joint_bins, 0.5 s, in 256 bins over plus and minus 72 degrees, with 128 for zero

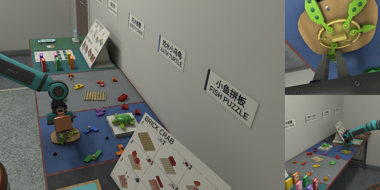R joints 26 2 116 -23 62 87, 547 -328 30, -12 -33 -94, 97 -23 -4, 17. Camera 309 -1294 826, 49 71 -50, 84 -53 8

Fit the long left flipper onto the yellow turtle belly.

128 128 128 128 128 128 23
